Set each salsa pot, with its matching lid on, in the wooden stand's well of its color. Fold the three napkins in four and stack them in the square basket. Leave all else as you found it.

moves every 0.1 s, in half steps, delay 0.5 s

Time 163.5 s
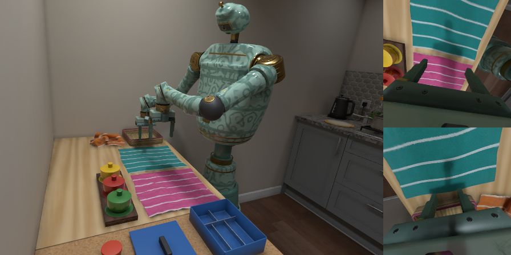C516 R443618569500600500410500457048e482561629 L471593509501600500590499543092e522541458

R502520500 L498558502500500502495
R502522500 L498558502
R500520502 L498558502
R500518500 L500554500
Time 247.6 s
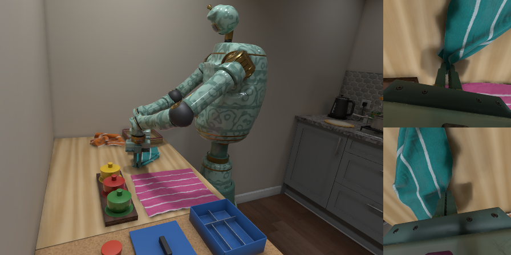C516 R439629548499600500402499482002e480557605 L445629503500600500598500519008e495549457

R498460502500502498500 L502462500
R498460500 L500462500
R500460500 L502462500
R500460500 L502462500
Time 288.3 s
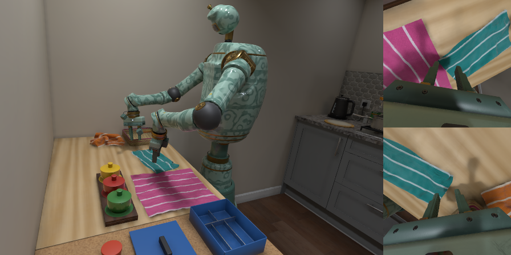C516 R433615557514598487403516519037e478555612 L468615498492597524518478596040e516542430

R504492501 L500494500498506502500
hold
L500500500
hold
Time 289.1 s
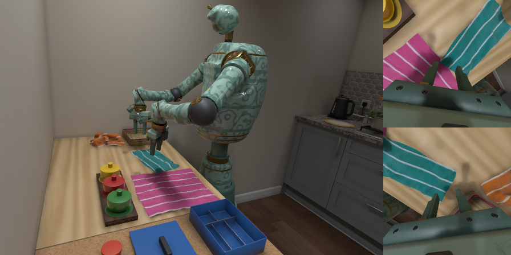C516 R438607558506599487403509523041e480556621 L467607498491598518541487590043e512539430

R520500501500510502500 L492500509500526502500
R524500500502512502500 L490500511500532502500
R527502498502514502500 L488500510499534504500
R527502498500514502500 L488500510497534504500
R526502500500514502500e519514509 L488500510497534504500
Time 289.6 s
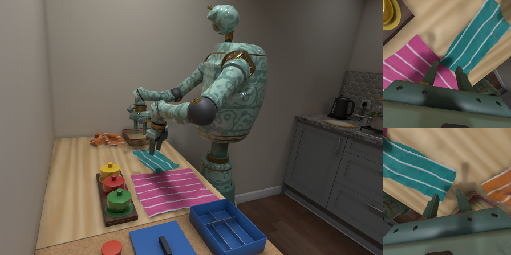C516 R439607557505599487404509525041e480556621 L466607499491598519545487588043e511539430

R526500500500514500500 L488500512500534502500
R526500500502514502500 L488500510500534502500
R527502498502514502500 L488500510497534504500
R527502498500514502500 L490502512497534504500
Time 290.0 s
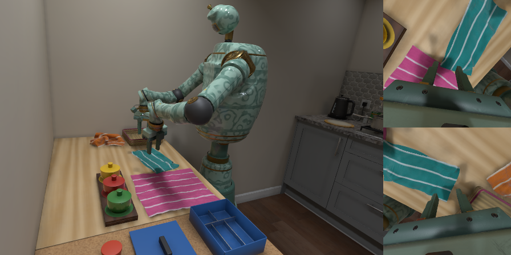C516 R443608557503599487406507533044e483558624 L464608501494598520563488577043e509539432

R527502498500514502500 L490502512500534502503
R527502496502514502500 L490502512500534502500
R525504496502514502500 L490504512499534504500
R525504494500514502500 L490504512497534504500
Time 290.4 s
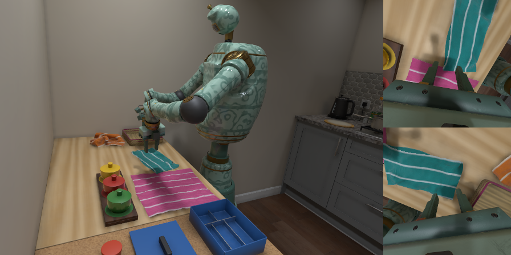C516 R449608557499599488410505544044e487560626 L461608503498598520583491556043e505539435

R523504496500514502503 L490504512497534504500
R523506494500514502500 L489504514500534502500
R524508492500512502500 L489506514502534502500
R524508490500510502500 L489506514502534502500
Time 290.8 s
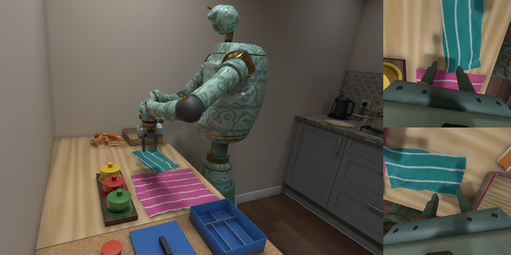C516 R455609557496599488416503554044e490562627 L459608506501598519594493532046e501539439

R522508489500510502500 L491508515502534502500
R520508487498510502500 L491508515502534502500
R520510487498510502500 L491508517502534500500
R520512487499508504500 L491508517502534500500
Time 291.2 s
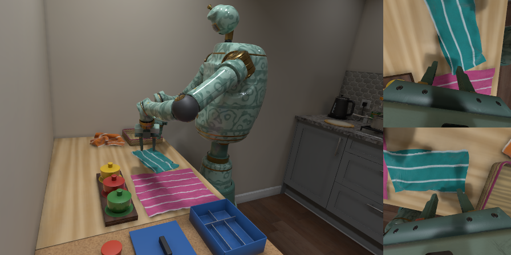C516 R459610556494599489421502562047e493564627 L456609508504598517599495510046e498540443

R520512487499508504500 L493510519504534503500
R519512485498510502500 L493512519504534503500
R519512483498510502500 L493514519502534502500
R517512483497508504500 L493514519502534502500
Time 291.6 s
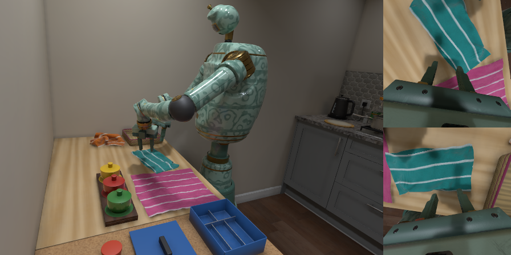C516 R465612553491599488427502568047e496567626 L454612512508598517598496480046e495541448

R517512485497508504500 L493514519502534502500
R517512485500508502500 L493512519502534500500
R517512485500508502500 L493512519502534500500
R517512485497508504500 L493512519502532502500
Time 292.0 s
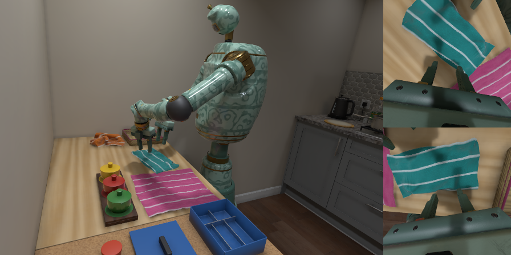C516 R469615550488599488432501573047e499569624 L452614516512598517589497455046e492543453

R514510486497508504500 L495512517502528502500
R512508490 L496508512502522502500
R507504493500504500500 L497504508502514500500
R503502496 L499502504
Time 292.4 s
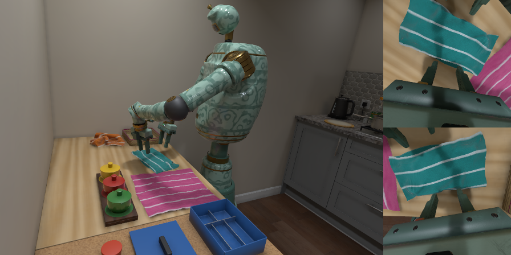C516 R472618546486598488437500577047e502571621 L450617520516598514575498433046e489544460

L500500500500502500500
L500500500
L500500500
R502500500
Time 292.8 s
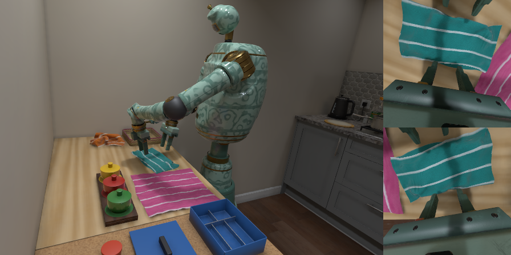C516 R475620543483598488440500580047e505573619 L449620523517598512560500420046e488546466

R502508502500498500500 L500508498500502502500
R501518506500496500500 L500518498500504502500
R501526508500494502500 L498528500502508502500
R503532509498494502500 L496534499502510502500
R501534506 L498536500
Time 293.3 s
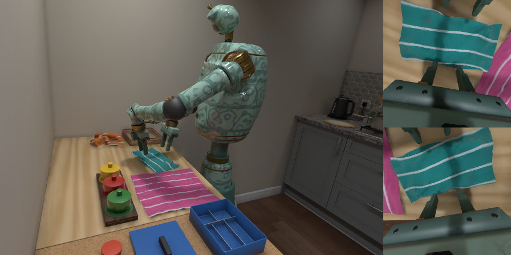C516 R475620543483598488441500581047e506573619 L449620524518598512559500419046e488546468

R502532502 L500534500
R502524500 L500524500
R500514500 L502514500
R500506500 L502508500
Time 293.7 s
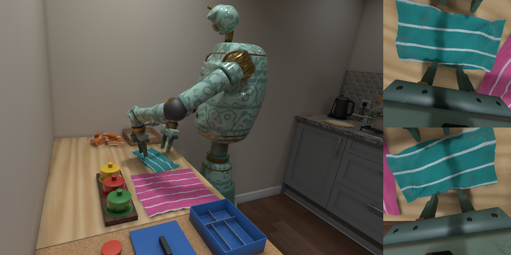C516 R475624544483598487439500579047e506573620 L448624523517598512556501417046e488547469

L500502500
R502500500500500500497
hold
hold
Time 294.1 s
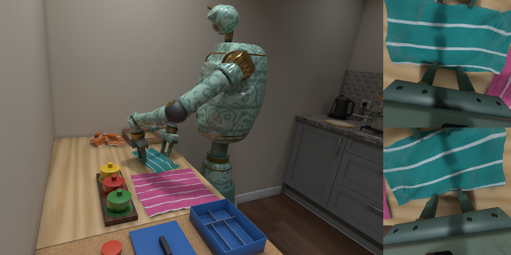C516 R476630545483598487438500578047e506573621 L448631523517598512554501416046e489550473

hold
hold
R500500500
R500502500500500500503 L502502500
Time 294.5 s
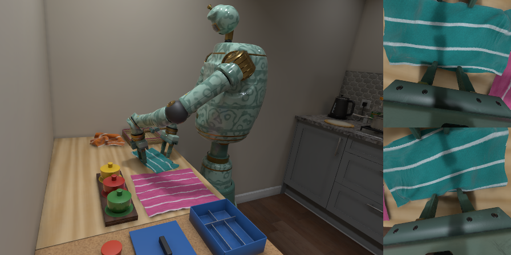C516 R476631545483598486438500578044e506573621 L448632523517598512554501416046e490550473

R500504500 L502506500
R500504498 L502506502
R498504498500500500497 L502504502
R498504500 L502506500
hold
R500502500 L502504500
R500504500
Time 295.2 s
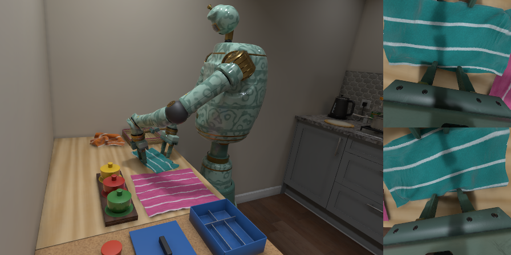C516 R476632545483598486438500579047e506573621 L448632523517598512554501416046e490551474

R500504498
R500504498
R498506498500500500503 L502504500502500500500
hold
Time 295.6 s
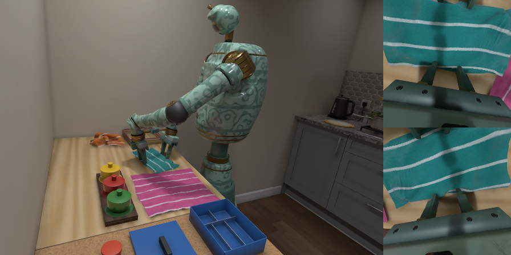C516 R475633545483598486438500578044e506573621 L448633523517598511554501416046e490551474

R500506498
hold
hold
hold
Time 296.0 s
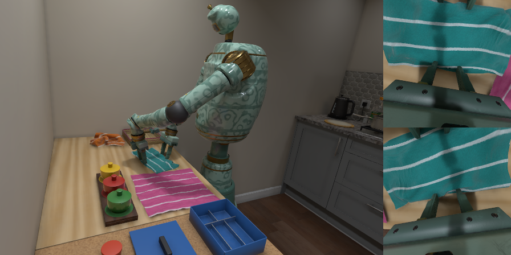C516 R475633545483598486438500578043e506573621 L448633523517598511554500416046e490551474

hold
R500504498
R500504498498500500500 L502504500500500500500
R500504498498500498495 L502504500500500500496
R498504500 L500504502
R500504498498500500496 L499504504500500500496
R498504500 L499504506
R498502502498500500495 L497504506502500500495
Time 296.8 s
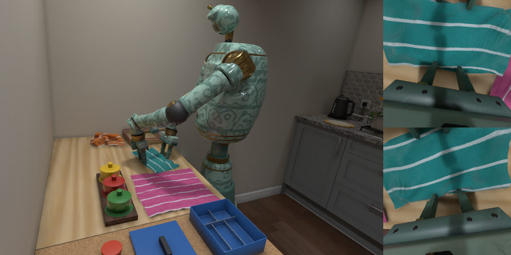C516 R475633545484598486438500578046e506573621 L448633523517598512554501416046e490551474

R498504502 L497504504
R498504502498500500496 L497504504500500500496
R495504503
R495504503500500498496 L499504504502500500496
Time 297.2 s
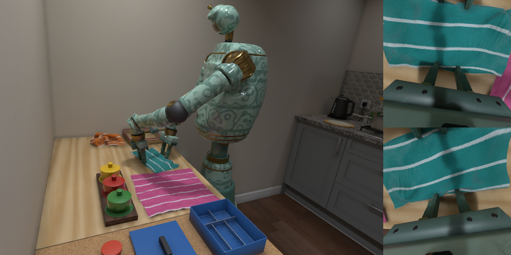C516 R475633545484598486438501578038e506573621 L448633524517598511554500416038e490551475

R495504505 L499504506
R495504503500500500496 L497504506500500500496
R495504505 L497504506
R495504505498500500496 L497504504500500500496
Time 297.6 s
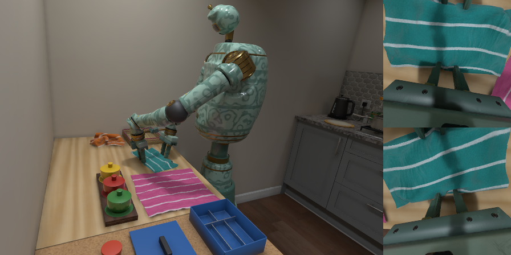C516 R475633546484598485438501578029e506572622 L448633525517598511554500416029e489551476

R495504505500500500500 L499504504
R495504503500500500497 L499506504502500500495
R493504505 L497504506
R495504505500500500496 L499504506500500498497
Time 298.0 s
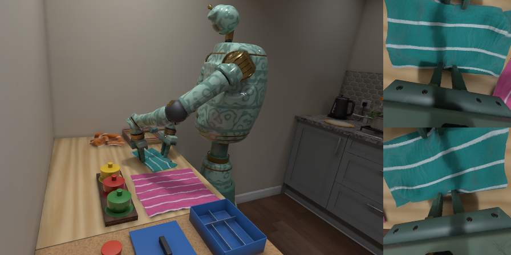C516 R474633546484598486438502578021e506572622 L447633525517598511554500416022e489551477

R493504507 L499506506
R493504505500500500495 L497504506500500500495
R492504509500500502495 L497504506500500500495
R495504505 L497506506
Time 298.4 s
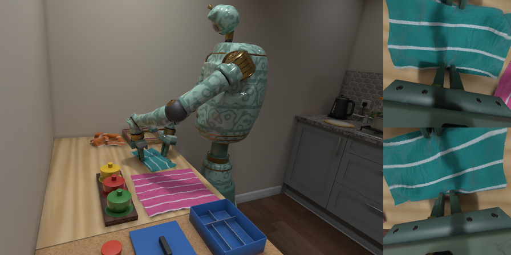C516 R473633547485598485438502578014e505572623 L447633526516598511554501416013e489550478

R495504505
L500504502
hold
R495506505
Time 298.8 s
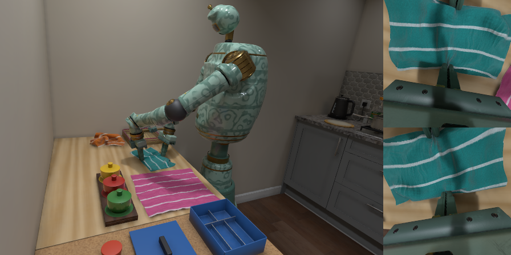C516 R473633548485598485438502578001e505572624 L446633527517598511554500416003e488550480

hold
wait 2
R495498505504500501500 L502498500502500500500
R495490505506502501500 L502490500
R498478502 L500480502502500500500
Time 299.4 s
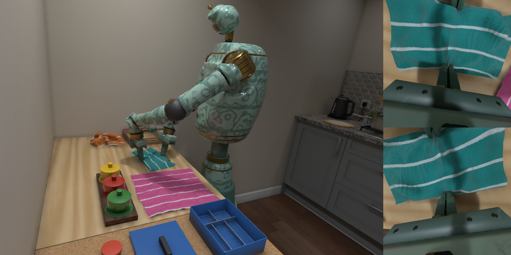C516 R473633548484598484438503578001e505572624 L446633528517598511554500416003e488550481

R502472500504502503500 L502472500
R502470502 L502470500502498500500
R500470500502502500500 L500470502
R500470500 L500470502500496500500
R500470500500502500500 L502470502498496500500
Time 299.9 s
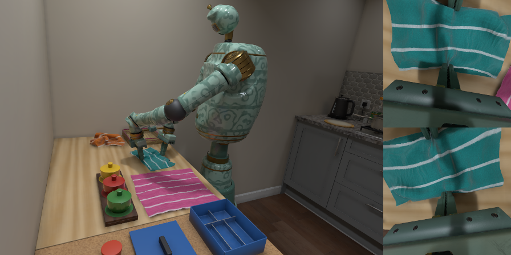C516 R472632549484598487438501579002e505572624 L446631528517598512554501416003e488550480

R502472502500504500500 L502472502
R502474502 L500476502498498498500
R500480500 L500482502500496498500
R500488498 L502488500
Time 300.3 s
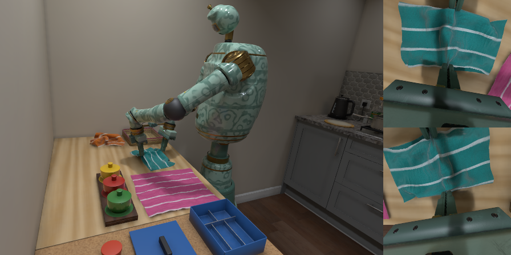C516 R472626549483598489439499579002e505572624 L446626528517598513555502416003e487548476

hold
R502498500
hold
hold
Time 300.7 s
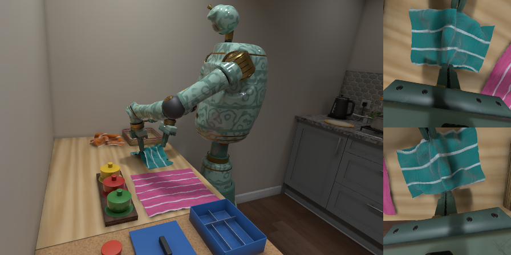C516 R472619549483598489441499581002e505572624 L446619529517598512557501418003e486546473

hold
L500498500
hold
hold
hold
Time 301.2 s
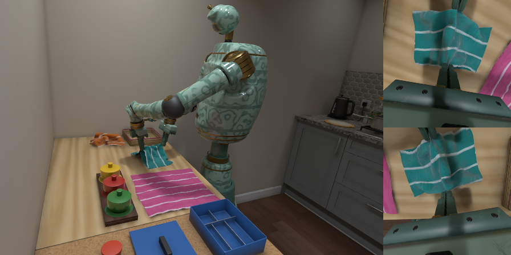C516 R472618549483598489441499581002e505572623 L446618529517598513558501418003e486546473

R500488502500502500500 L497488504
R499476504 L497476506
R499466506498502500500 L496464510498502502500
R499458506498504500500 L496458512
R501454508500504500500 L498456514500502500500
R501454508500504500500e488496500 L496454513500502498500
R499456508 L496456512
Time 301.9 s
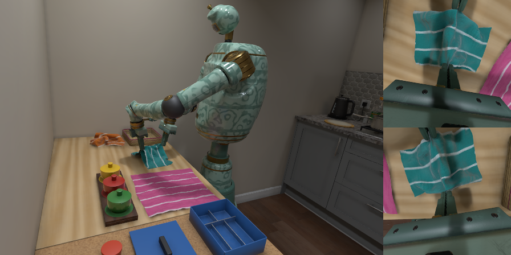C516 R472617549483598489441499581002e505572623 L446617529517598513558501418003e486545473

R499454508500504500500 L496454513500504500500
R499456508 L496456513
R498458512500504500500 L495458517498504500500
R496466522500504500500 L493466527498504500500
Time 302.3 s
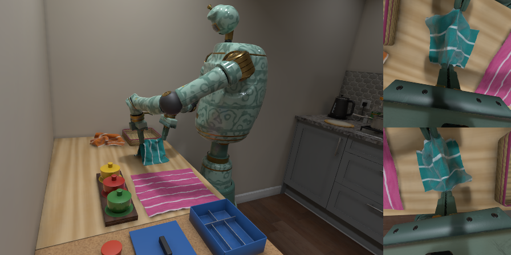C516 R472609551483598488443500582002e504571624 L445609532516598512557501418003e483541472

R495476532500506500500 L492476537500504500500
R492480535500506500500 L491478541500506500500
R492478535500506500500 L491478541500506500500
R492478535500506500500e480478535 L489478539500504500500
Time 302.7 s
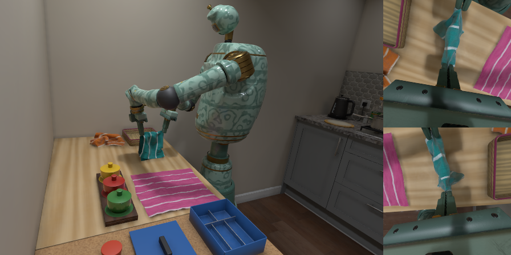C516 R471599552482598488445500584002e502570624 L444599534517598511555500416003e480537473

R494480534500506498500e473470542 L489478539500504500500
R495480532500504498500e478470537 L491480539502506500500
R493482529500504500500 L492482535502506500500
R496486522 L494486525
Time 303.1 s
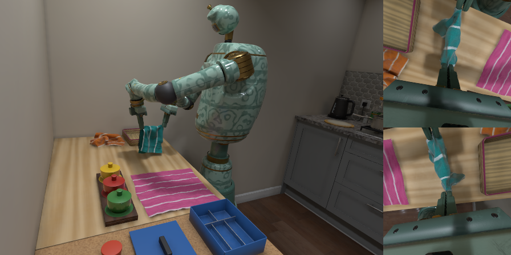C516 R470593558482598489448500585002e500568628 L442593540517598510553500415003e477533480

R497492516502502500500 L495490515500502502500
hold
L500498502
R502498500
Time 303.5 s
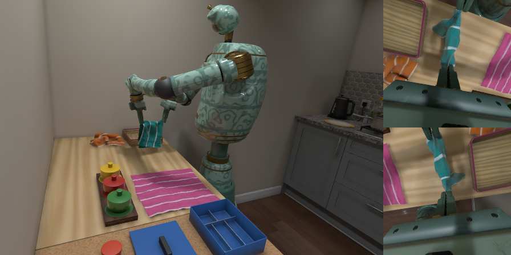C516 R469588566482598489452501588002e495563636 L439588550518598510549500413003e475530489

R502498500
hold
hold
hold
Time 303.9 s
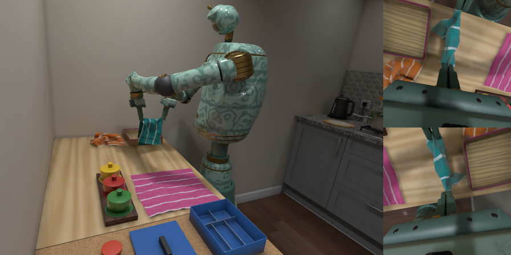C516 R468586570481598490453500588002e495561639 L438586554518598509547500412003e475528494

hold
hold
hold
hold
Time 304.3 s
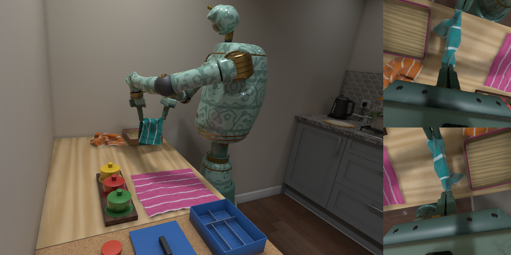C516 R468586570481598490453500588002e494561639 L438586554518598509547500412003e475528494

hold
hold
hold
hold
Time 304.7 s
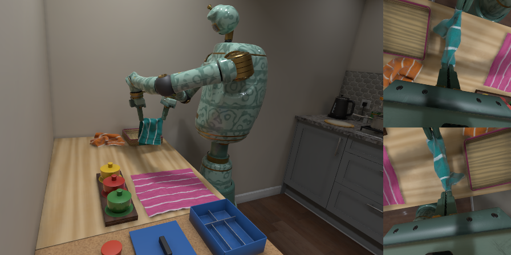C516 R468586570481598490453500588002e494561639 L438586554518598509547500412003e475528494

hold
hold
hold
hold
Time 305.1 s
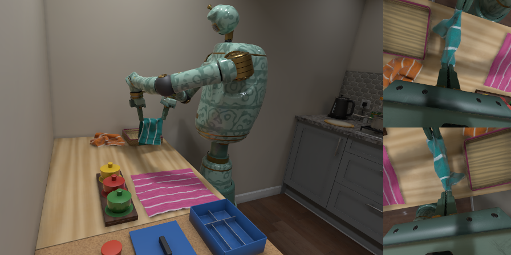C516 R468586570481598490453500588002e494561639 L438586554518598509547500412003e475528494

hold
hold
hold
R500500498 L500500498
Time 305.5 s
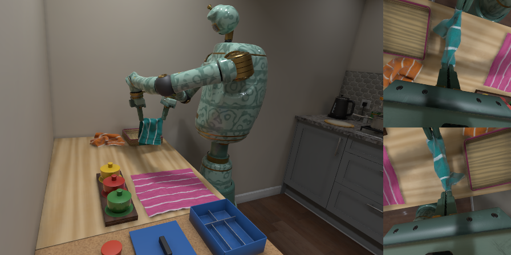C516 R468586569481598490453500588002e494561639 L438586554518598509547500412003e475528494

R501500496 L501500496 B500500498
R501498494 L501498492500498500500 B500500496
R501498494498498500500 L504498490 B501499495
R501500492 L502500490500498500500 B501499495
R499500492500498500500 L502500488500498498500 B501499493
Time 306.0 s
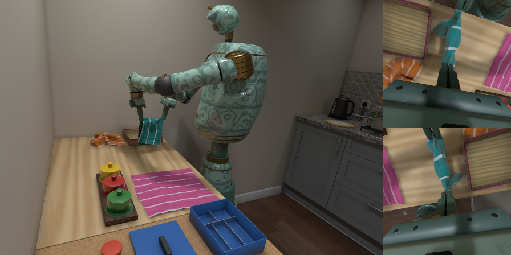C516 R468586569481598490453500588002e494561639 L438586554518598509547500412003e475528494

R500498488500496500500 L502498486500496498500 B501499492
R502498486500496500500 L503498482500496500500 B501499491
R502500486500496500500 L503500480500496500500 B501499490
R501500484500494500500 L504500478500496500500 B501498488
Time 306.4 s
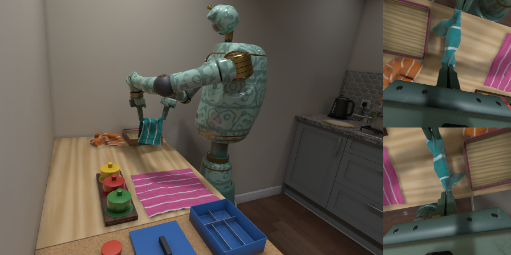C516 R468586569481598490454500589002e495561639 L438586554517598509547500412003e474528493

R501500482500494500500 L504500476500494500500 B502498487
R501500482500496500500 L504500476500494500500 B502498486
R499498480500494500500 L504500474500494500500 B502498485
R502498478500494500500e494506477 L505498472500494500500 B502498484
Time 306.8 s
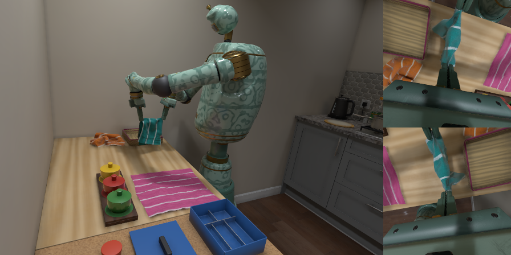C516 R468586569482598490454500589002e495561639 L438586554518598510547500412003e472528492

R502500476500494500500 L505498470500494500500 B502498483
R502500474500492500500 L505500468498492500500 B502498483
R500498476500492500500 L506500466498492498500 B502498482
R500498474500492500500 L504498464500492498500 B502498480
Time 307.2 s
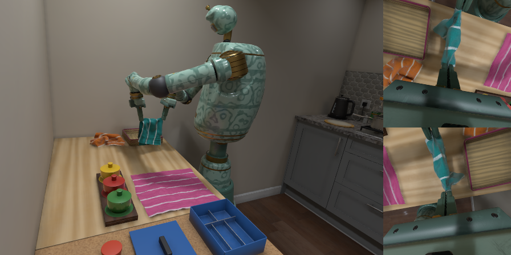C516 R468586569482598490454500589002e496562638 L438586554518598510547500412003e469529489

R501500472500492500500 L504498464500492500500 B502498479
R501500470500492500500 L506500463500492500500 B503497479
R501498470500492500500e496506473 L507500461500492500500 B503497479
R501498470500492502500 L505498460500492500500 B503497478
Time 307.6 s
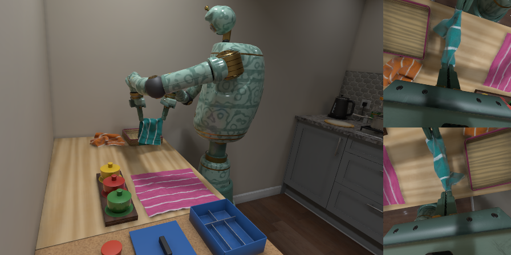C516 R468586569482598490453500588002e498563637 L438586554518598509547500412003e466530487

R503500470500490502500 L507498461500492500500 B502497477
R503500468500490500500 L507500459500490500500 B502497477
R501498468498490500500 L507500459500490500500 B503497477
R501498468498490500500 L505500456500490498500 B503497476
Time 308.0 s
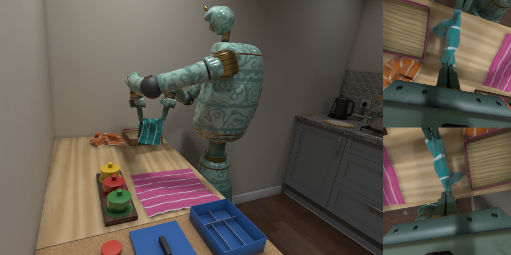C516 R468586569482598490453500588002e500563636 L438586554518598509547500412003e461530485

R501500468500490500500 L505500456498490498500 B503497476
R502500466500492500500e491504468 L507498457498492500500 B503497475
R502498466500492500500e493504468 L507498457500492500500 B503497475
R502498466500490500500e493502470 L507500457500490500500 B503497475
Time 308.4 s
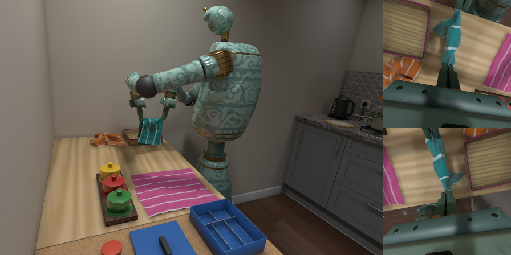C516 R468586569482598490453500588002e503564635 L438586554517598510547500412003e457530482

R502498466500490500500 L507500457500490500500 B503497475
R502500466500490500500 L507500457500490500500 B503497475
R502498466500490500500 L505500456500490500500 B503497476
R501500468500490500500 L505500456498490500500 B503497476
